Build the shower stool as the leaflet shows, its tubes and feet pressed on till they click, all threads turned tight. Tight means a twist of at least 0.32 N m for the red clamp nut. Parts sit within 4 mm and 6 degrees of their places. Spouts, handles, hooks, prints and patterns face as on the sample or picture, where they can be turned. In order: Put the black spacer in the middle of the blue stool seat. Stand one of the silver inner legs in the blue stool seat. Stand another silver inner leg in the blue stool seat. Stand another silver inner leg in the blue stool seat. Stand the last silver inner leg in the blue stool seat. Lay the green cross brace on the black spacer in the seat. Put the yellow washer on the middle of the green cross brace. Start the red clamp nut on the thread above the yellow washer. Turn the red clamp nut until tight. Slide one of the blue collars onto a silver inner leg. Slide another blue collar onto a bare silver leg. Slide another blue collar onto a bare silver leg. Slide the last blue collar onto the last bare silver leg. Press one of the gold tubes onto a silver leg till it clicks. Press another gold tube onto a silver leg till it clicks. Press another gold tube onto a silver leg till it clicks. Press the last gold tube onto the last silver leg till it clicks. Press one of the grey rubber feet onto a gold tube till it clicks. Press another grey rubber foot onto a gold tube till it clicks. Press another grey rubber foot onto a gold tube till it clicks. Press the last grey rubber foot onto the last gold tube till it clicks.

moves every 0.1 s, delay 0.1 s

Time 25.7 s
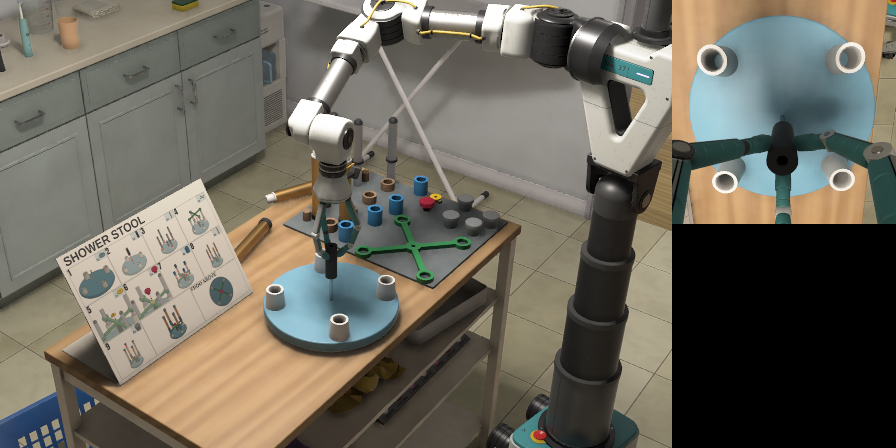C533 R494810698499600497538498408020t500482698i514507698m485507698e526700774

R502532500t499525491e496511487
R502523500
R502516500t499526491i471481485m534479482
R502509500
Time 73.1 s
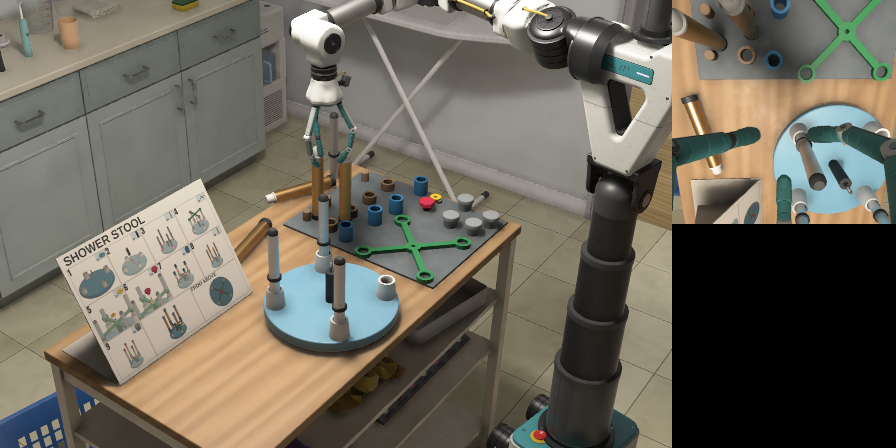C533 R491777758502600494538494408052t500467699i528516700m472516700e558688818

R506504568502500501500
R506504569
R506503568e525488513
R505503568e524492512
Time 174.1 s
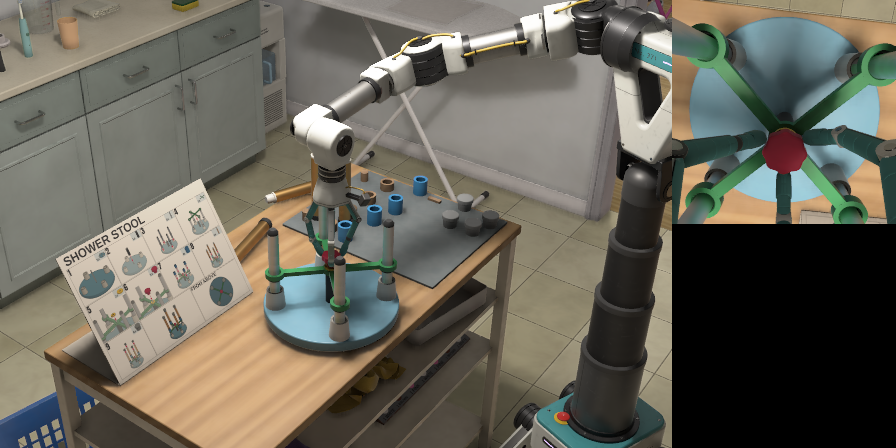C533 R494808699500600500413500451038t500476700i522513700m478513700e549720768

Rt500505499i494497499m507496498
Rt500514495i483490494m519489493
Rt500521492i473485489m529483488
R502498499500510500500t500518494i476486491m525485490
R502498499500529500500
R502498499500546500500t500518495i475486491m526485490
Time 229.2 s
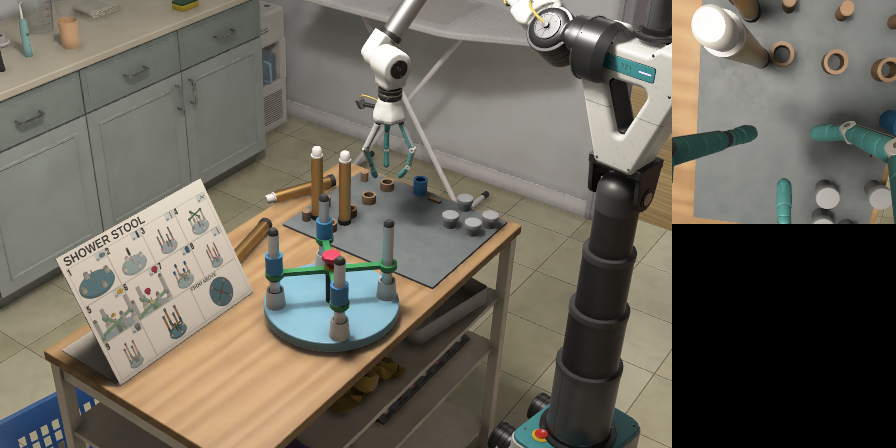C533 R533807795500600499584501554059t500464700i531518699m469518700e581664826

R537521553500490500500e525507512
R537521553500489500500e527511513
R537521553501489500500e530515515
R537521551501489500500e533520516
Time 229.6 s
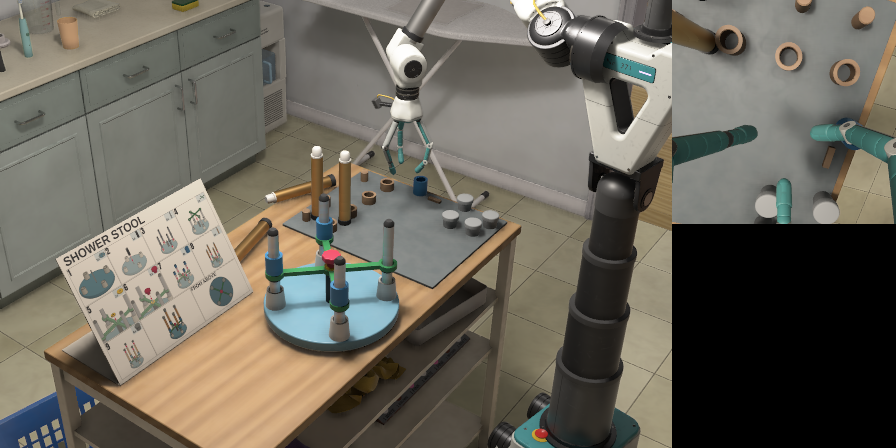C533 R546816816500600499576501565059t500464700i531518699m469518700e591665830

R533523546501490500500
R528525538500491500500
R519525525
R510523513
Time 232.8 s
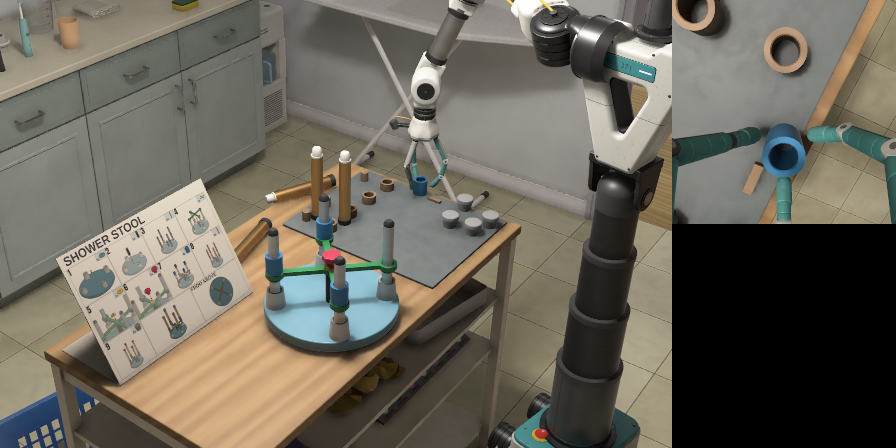C533 R556838832500600500568500573039t500474700i523513699m478513700e594683835

Rt500502500i499499500m501499500
Rt500506499i493496499m507496499
Rt500515496i482490494m518490494
Rt500524491i470483487m530483487
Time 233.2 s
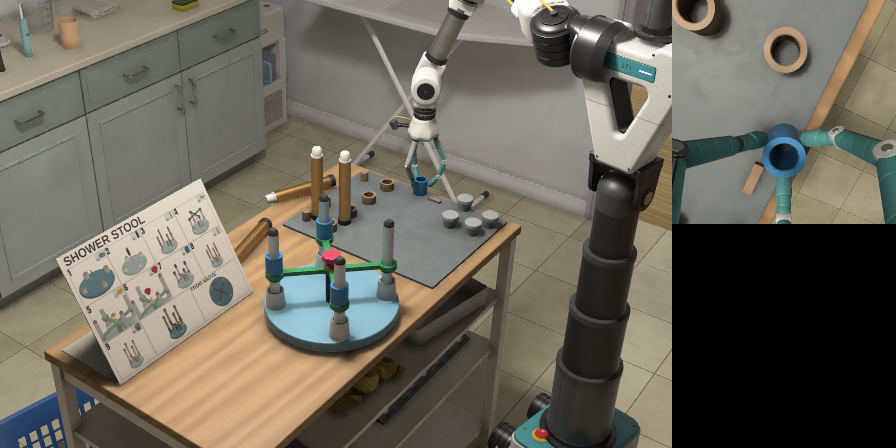C533 R556838832500600500568500573034t500477699i521512699m480512699e594683835

Rt500521493i474485489m526485489
Rt500516495i478487492m522486492
Rt500514496i479488492m520487492
Rt500513496i480488493m519487493
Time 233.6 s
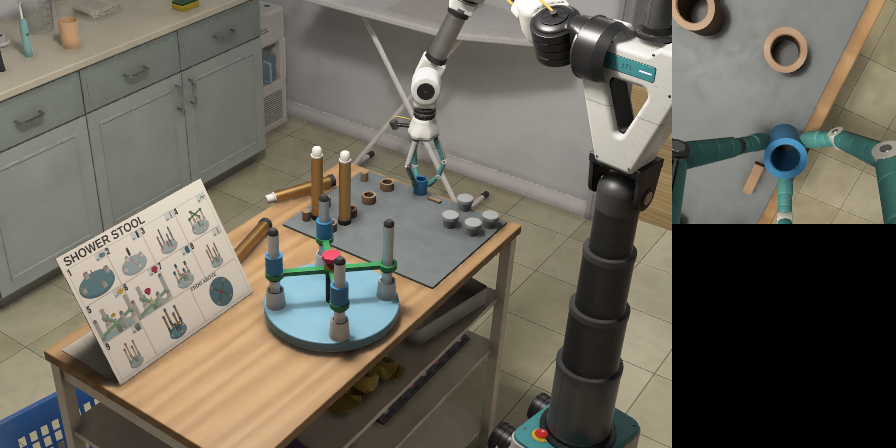C533 R556838832500600500568500573032t500478698i520512699m481512699e594683835

Ri481489493m519488493
hold
R501497498t500515496i479488492m521488492
R500488497
R499478493
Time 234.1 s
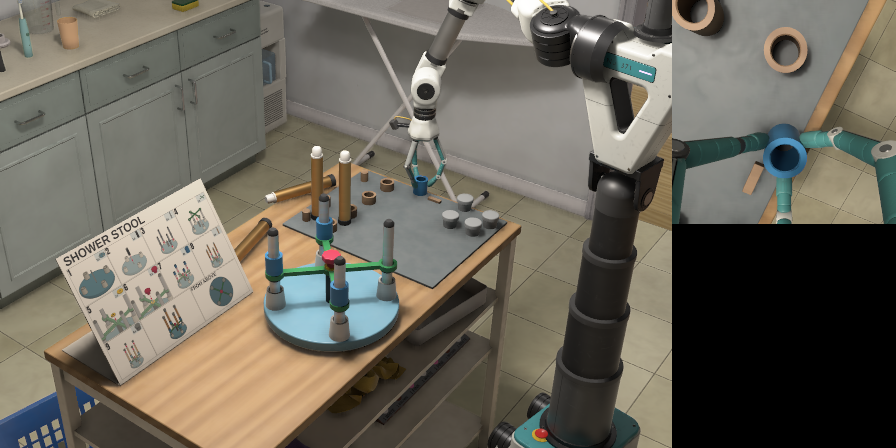C533 R556838832500600500568500573033t500478698i520512699m480512699e594682835

R495470479e499480496
R492467462500500499500
R488467447
R486468439
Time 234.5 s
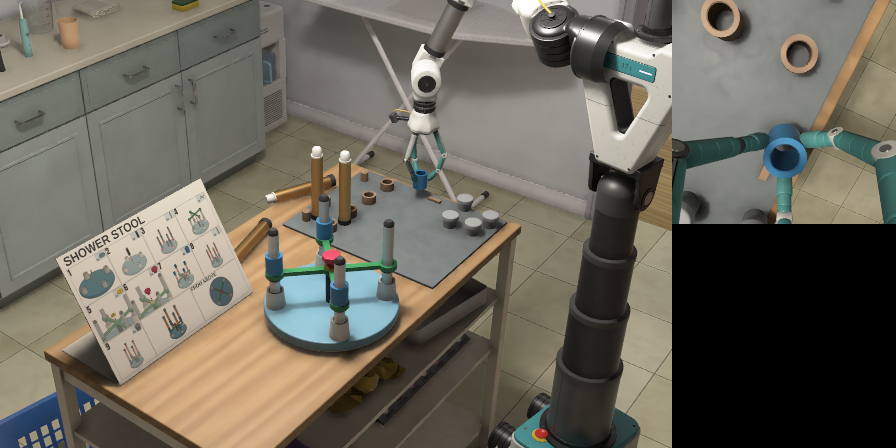C533 R553827822500600500568500573033t500478698i520512699m481512699e591672832

R486469436e475480486
R486469435e480486488
R486469435e485491491
R486469435500500500500e486496493
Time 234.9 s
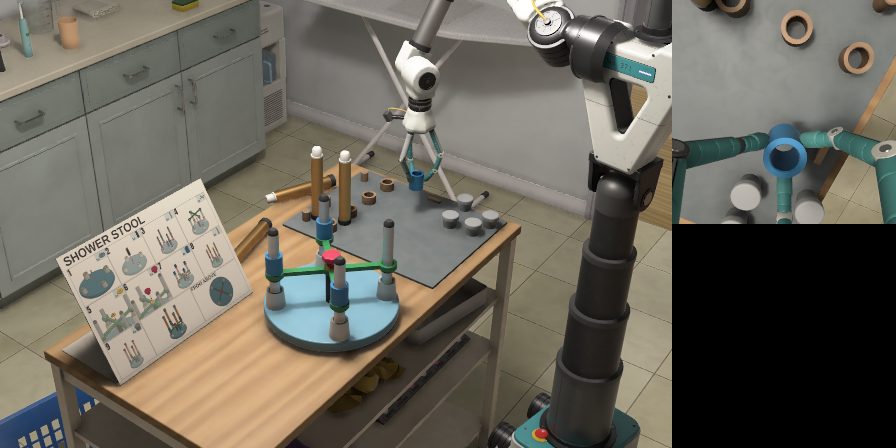C533 R548816801501600500568500574033t500478698i520512699m481512699e583665827

R486469435e487501495
R486469435e486505496
R486469436e484510496
R486469436
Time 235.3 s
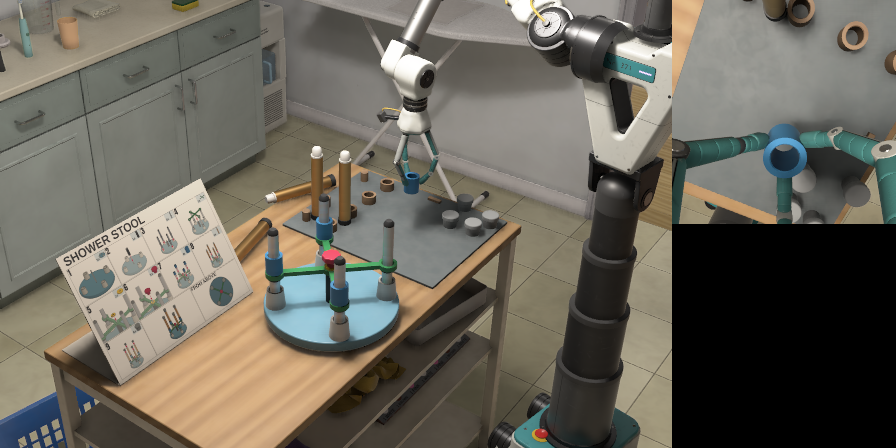C533 R543806779501600500568500574033t500478698i520512699m481512699e578666825

R486469436t500514497m520488493
R487469436
R487469436
R486469436t500513496i481490493m519489493
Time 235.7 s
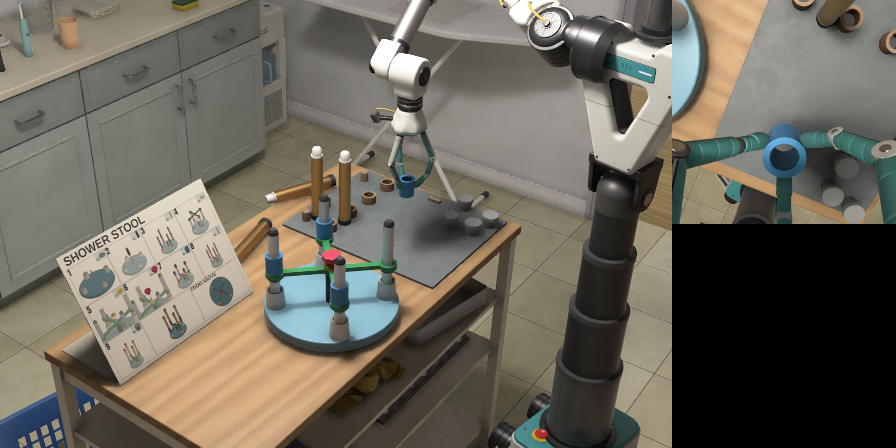C533 R539797760501600500568499574033t500478699i520511699m480511699e570672823

R486469436t500512497i483491494m517490494
R486469436t500511497i484492495m515491495
R486469436t500510497i485492495
R487469436m515492495
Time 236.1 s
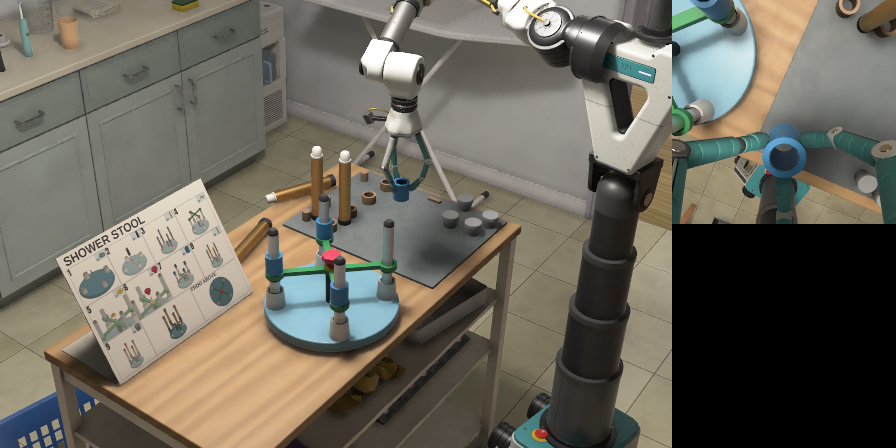C533 R534787738501600500568499574033t500477699i520512699m480511699e556686816

R487469436
R487470437
R488473440t500511497i483491494m517491494e462541452
R489479445
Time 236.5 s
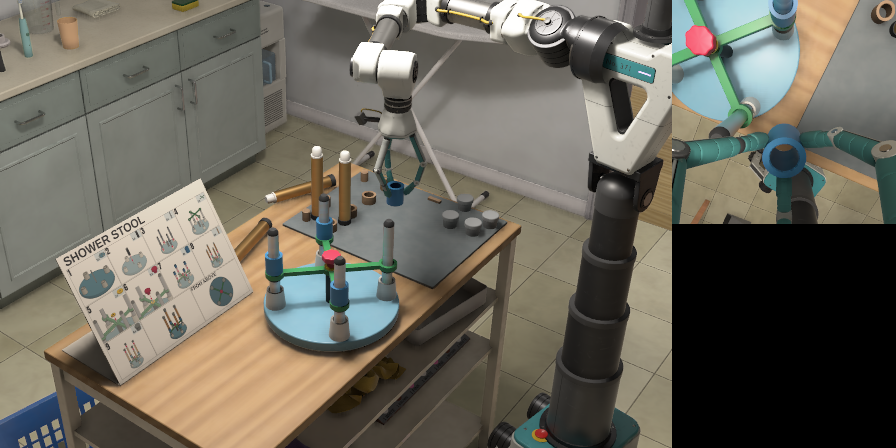C533 R528776714501600500568499573033t500477699i520512699m480512699e541704801

R493493460
R497506476
R500510490
hold
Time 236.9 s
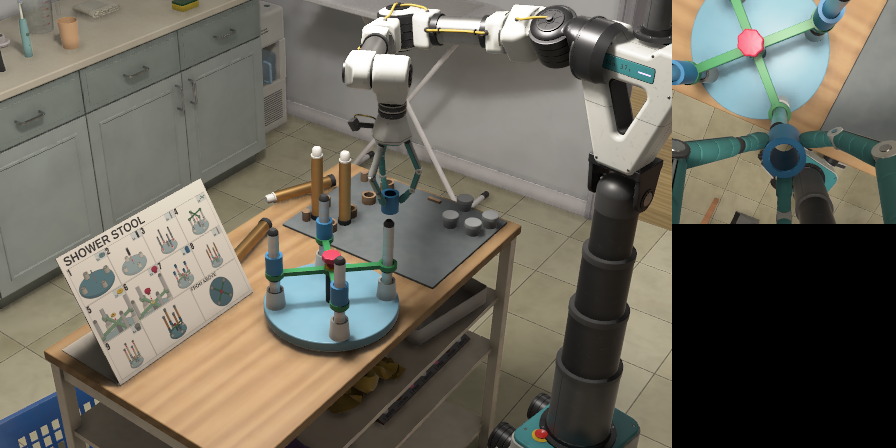C533 R526775703501600500568499574033t500477699i520512699m480512699e535710791

hold
hold
hold
hold
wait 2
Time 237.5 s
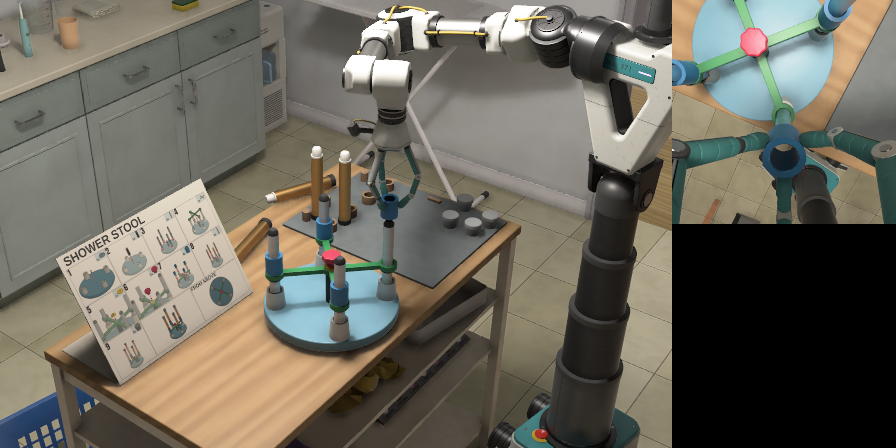C533 R526776703501600500568500574033t500477699i520512699m480512699e535710791

R503499501
hold
hold
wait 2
R502503499
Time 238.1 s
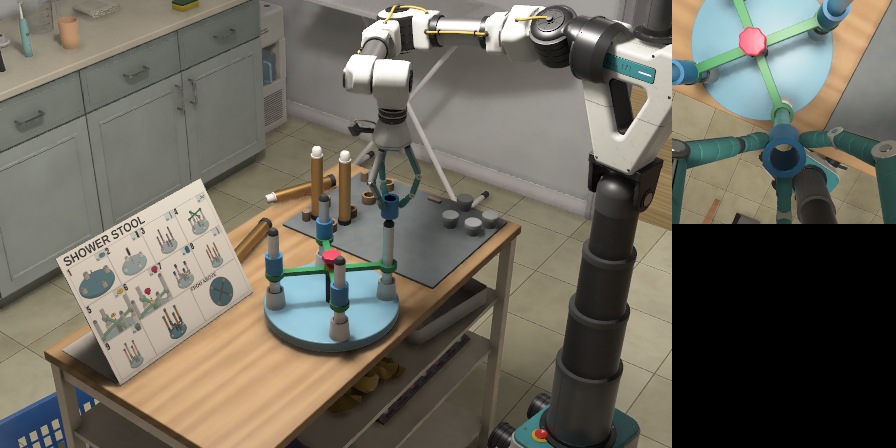C533 R526776703501600500568500574033t500477699i520512699m480512699e535710791

R502508499499500501500
R502511499
R501513499
R501518499
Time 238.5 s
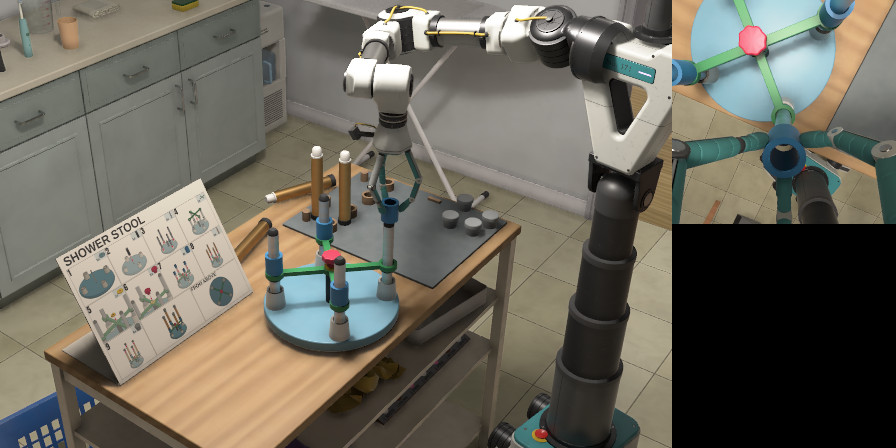C533 R526781703500600499568501573033t500477699i520512699m480512699e536711792

R501525500
R502534500
R502541500
R502544500
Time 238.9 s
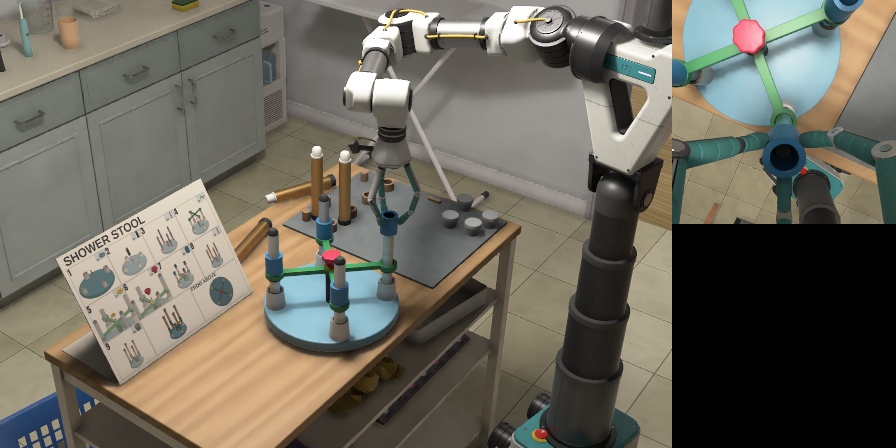C533 R526793703500600499568500573033t500477699i520512699m480512699e536714791

R502544500
R502536500
R502528500
R502519500
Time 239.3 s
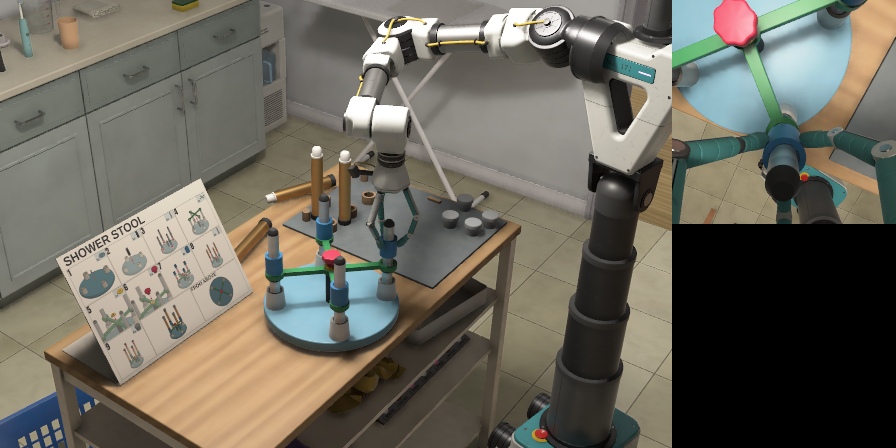C533 R526805703500600499568500574033t500477699i520512699m480512699e537718791

R502513500
R501507500
hold
hold
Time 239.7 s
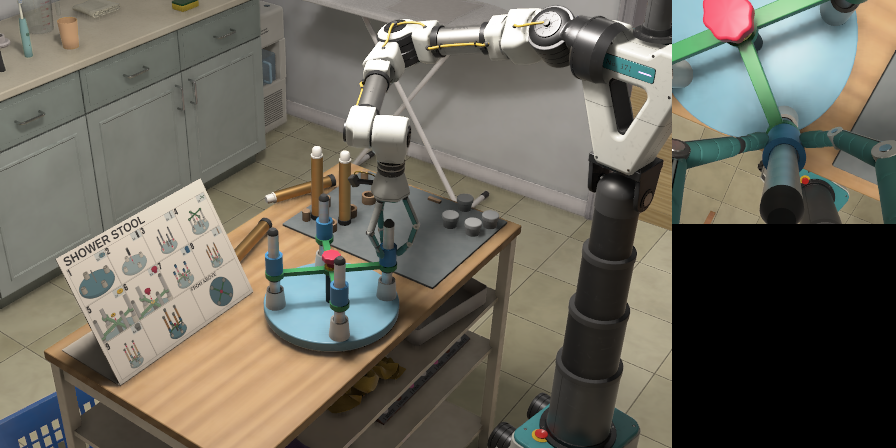C533 R526808703500600499568501573033t500477699i520511699m480512699e537719790

hold
R502499500t500506499i491495498m509495498
Rt500499500i500500501m500500501
Ri501500500m499500500
Rt500499500i501501500m499501500
Rt500499499i501501499m499501499
Rt500498500i502501500m498501500
Rt500491500i507504500m493504500
Rt500490500i509505500m491505500
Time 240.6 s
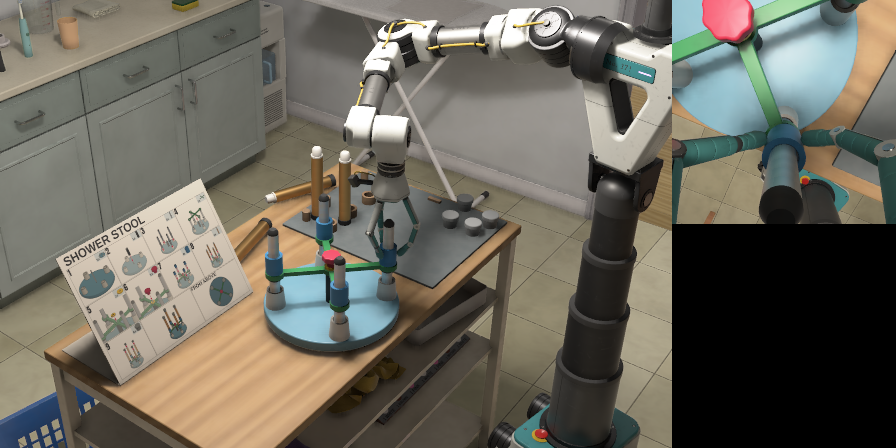C533 R526808703500600499568501574040t500473699i523513699m477513699e537719790

Rt500493500i507504500m493504500
hold
Rt500499501
hold
R502498499
hold
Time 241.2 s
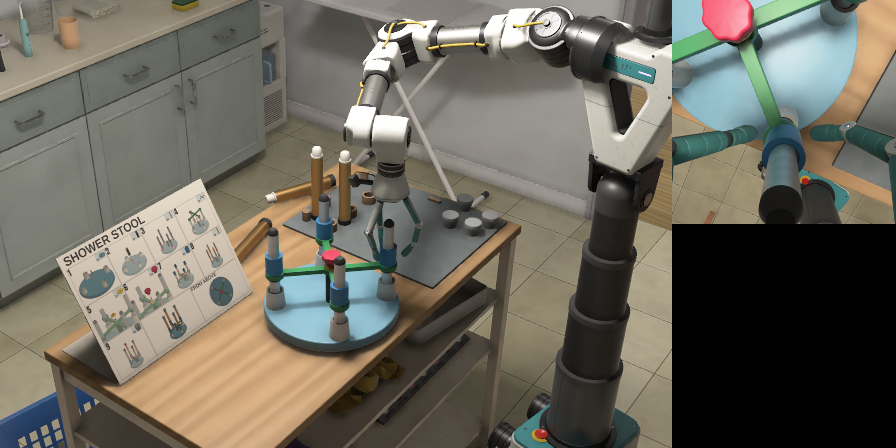C533 R526808703500600499568501573059t500464700i531518699m469518699e537719790

R503493499
R502483499
R502468500
R501453500
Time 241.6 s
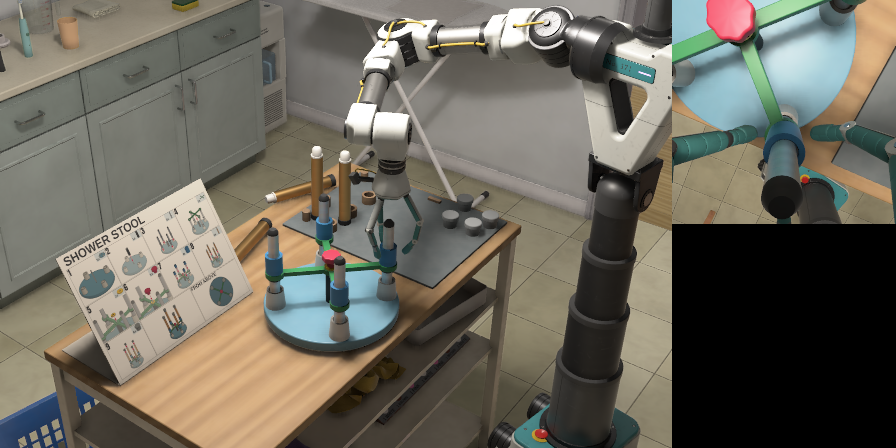C533 R526802703500600499568501573059t500464700i531518699m469518699e537718791

R502441501
R501434502
R497438511501499500500
R489450528501497500500
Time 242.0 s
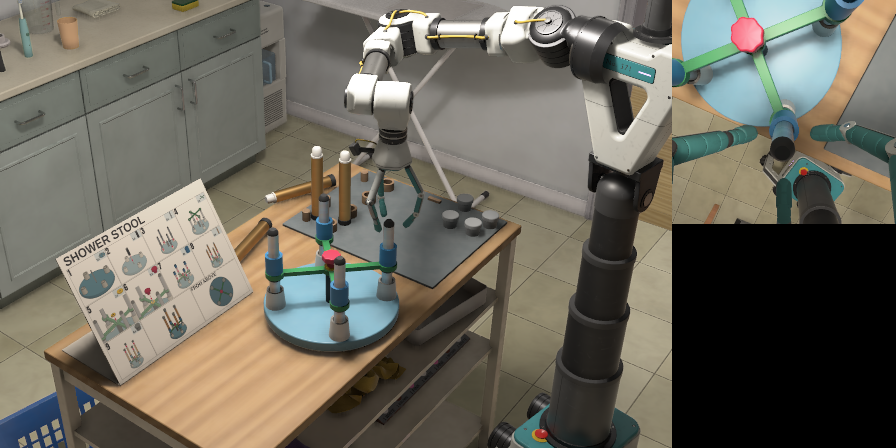C533 R526783704500600499568501574059t500464700i531518699m469518699e537711793

R483468545501495500500
R478484557500494500500
R476495562500493500500
R474501564500493500500
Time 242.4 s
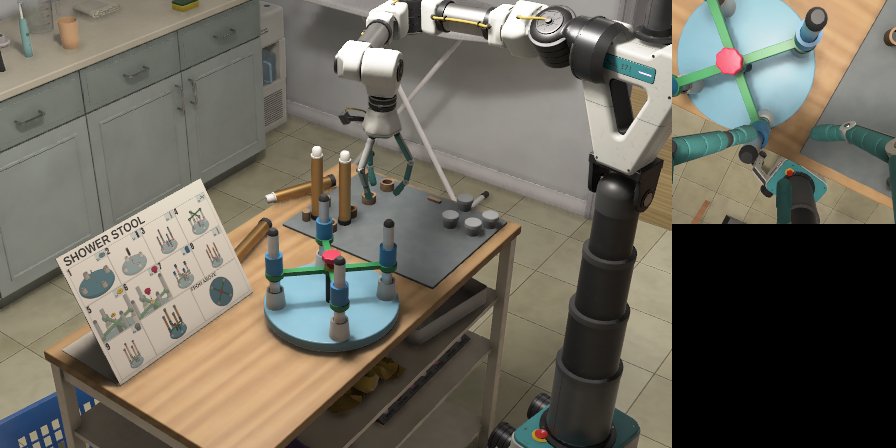C533 R517776724500600499562501579059t500464700i531518699m469518699e545699806

R474503564500493500500
R474503564500494500500e533465527
R474502564500494500500e531470523
R474502564500494500500e528476519
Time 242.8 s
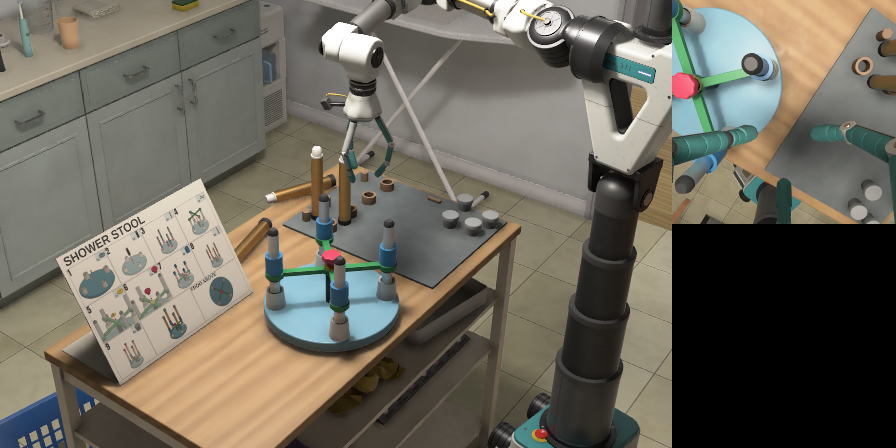C533 R508777746501600499556500583059t500464700i531518699m469518699e556686817

R474503565500493501500
R474503565501493501500
R474502565501493501500
R475502564501493500500
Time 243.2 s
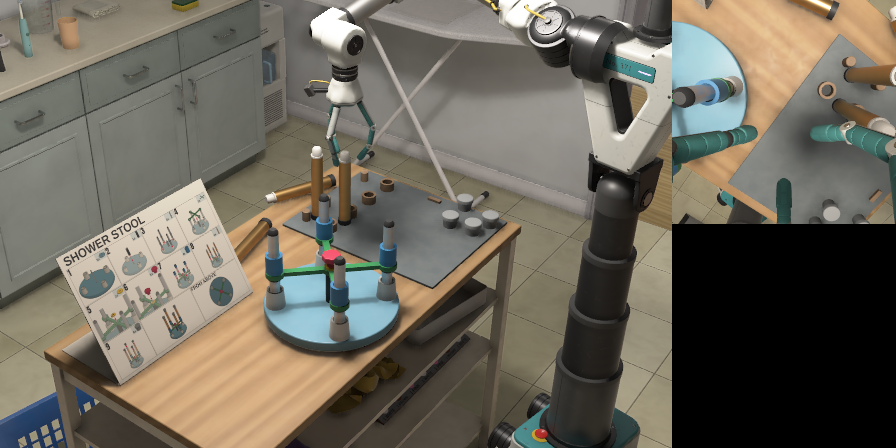C533 R498779768500600499549500587059t500464700i531518699m469518699e564679821

R474502564500493500500
R475503564500493500500
R475505562500494501500
R478508557501494501500e498510501
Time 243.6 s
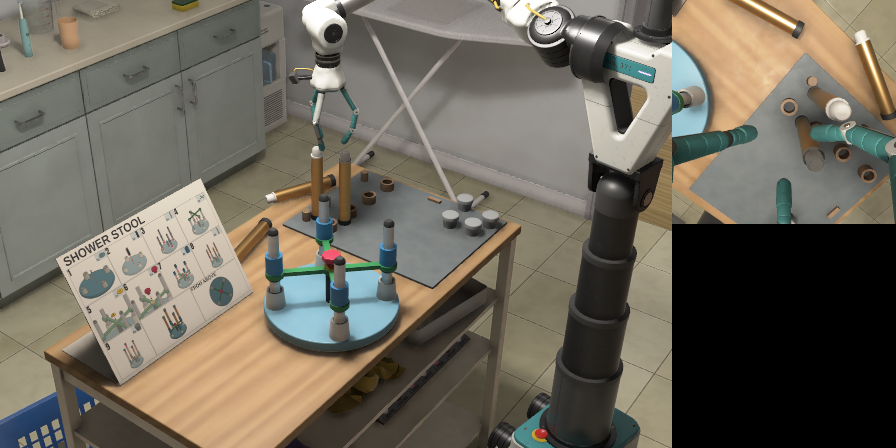C533 R490780787501600499543500591059t500464700i531518699m469518699e567677823

R483513544501495501500
R489518527
R495517513
R499510504
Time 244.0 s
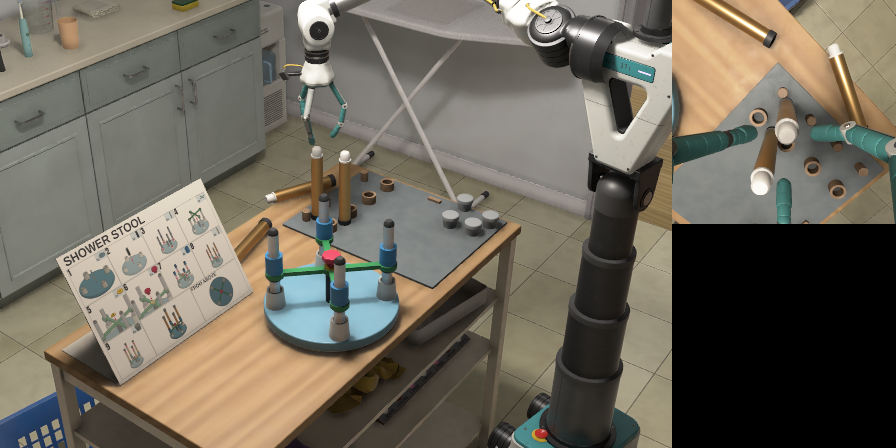C533 R485786799501600499538500592059t500464700i531518699m469518699e566680823

hold
hold
hold
hold
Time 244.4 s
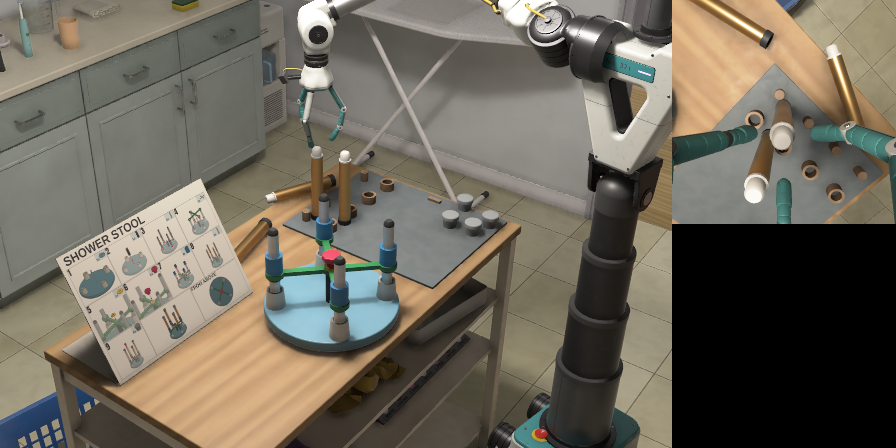C533 R484787800500600500538500592059t500464700i531518699m469518699e566680822

hold
hold
R501498498
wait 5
Re499510501
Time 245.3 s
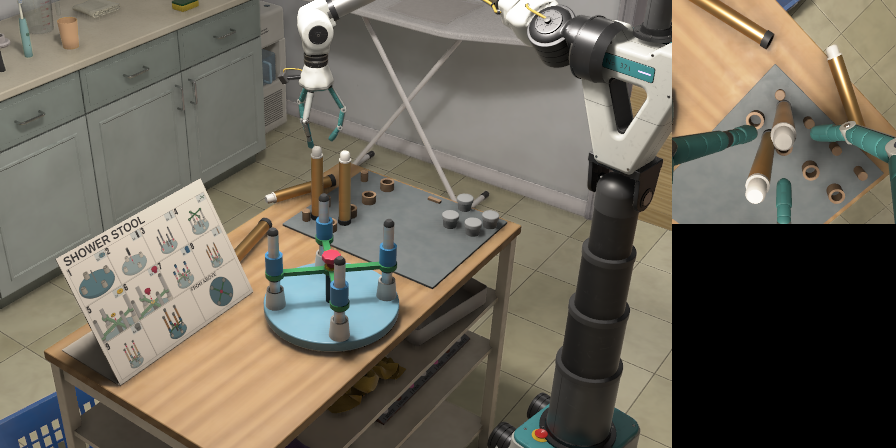C533 R484787799500600500539500592059t500464700i531518699m469518699e566680822

R502499499e500517503
Re502519504
Re500521503
Re499520502
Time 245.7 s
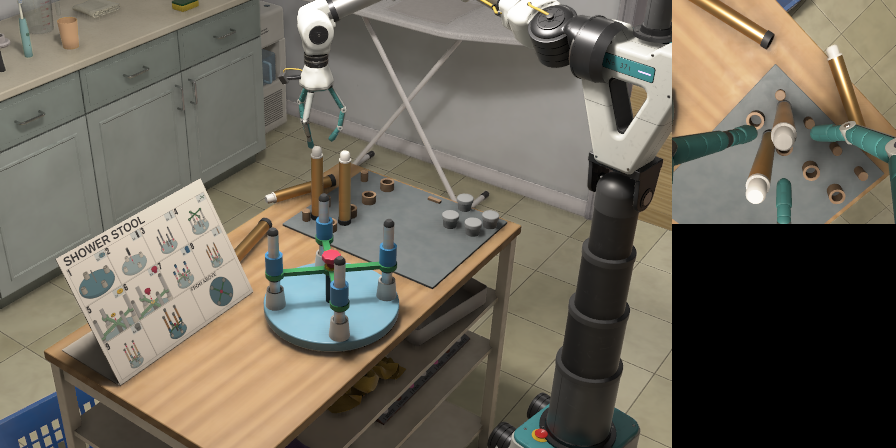C533 R484787799500600500539500592059t500464700i531518699m469518699e567685824

Re500519502
Re501517502
Re499518501
Re498516500
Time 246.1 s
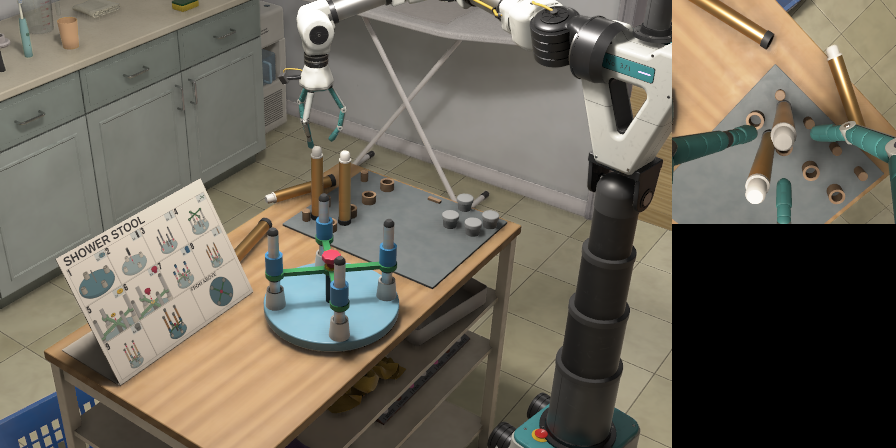C533 R484787799500600500539500592059t500464700i531518699m469518699e568691825

Re498517500
hold
hold
hold
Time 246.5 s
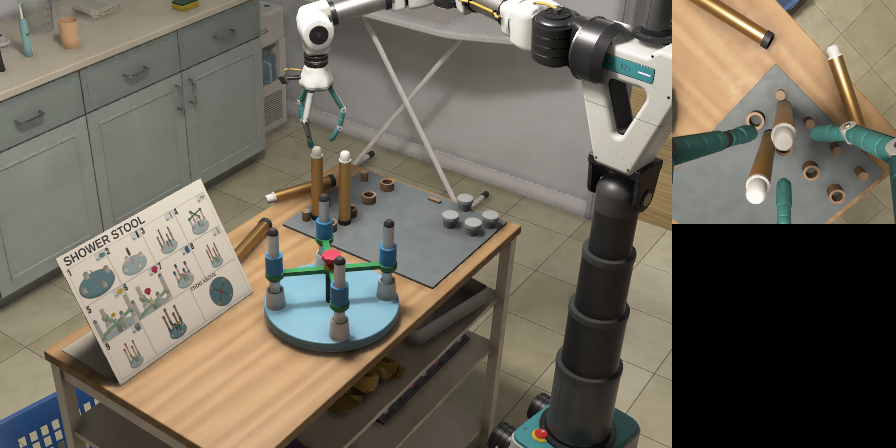C533 R484787799500600500539500592059t500464700i531518699m469518699e569695826

hold
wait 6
R501489499t500504500i498499500m503499500
R501482499t500505499i495497499m506497499
R502484500t500519495i477487494m523487494
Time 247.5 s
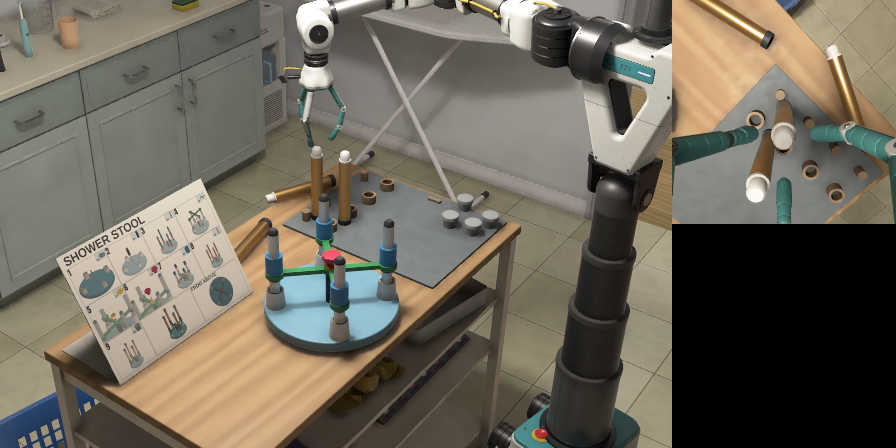C533 R484784799500600500538500592053t500467699i529517699m472517699e569695826

R502493501t500501500i498499500m501499500
R502505501i505503502m494503502
R501512500
R501511499
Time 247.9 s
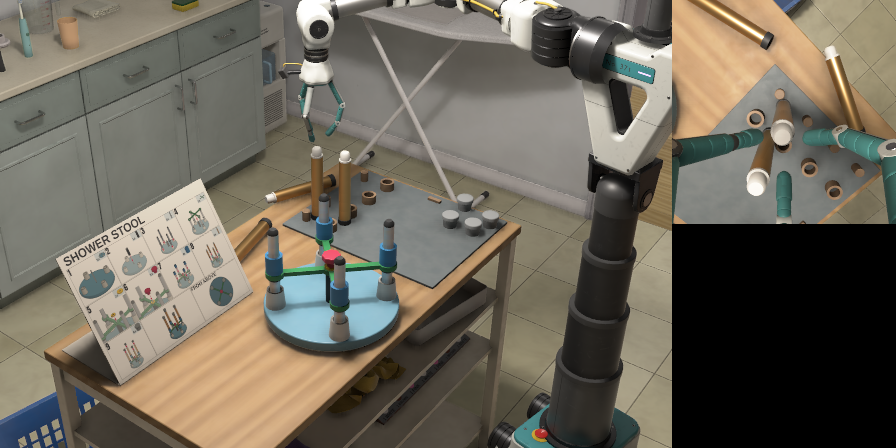C533 R484785800500600500539500592049t500469699i526515699m473515699e569694826

hold
hold
hold
R502506499
R502514498
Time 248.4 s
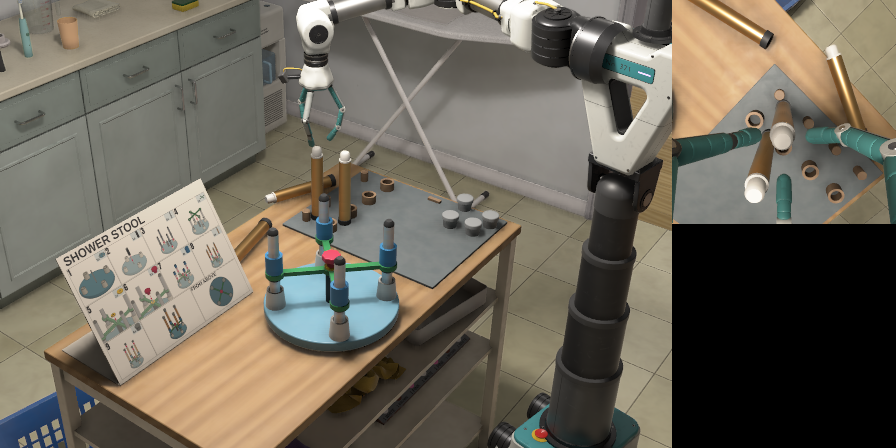C533 R484787800500600500539500592049t500469699i527515699m473515699e569695826

R502521498
R501525498
R501527499
R501527499
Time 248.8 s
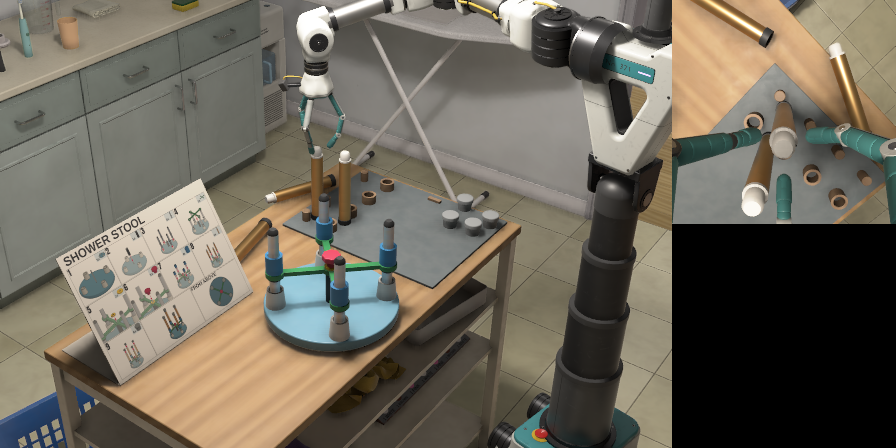C533 R484794799500600500538500592049t500469699i527515699m473515699e567695825

R502524500
R502519499
R502511499
hold
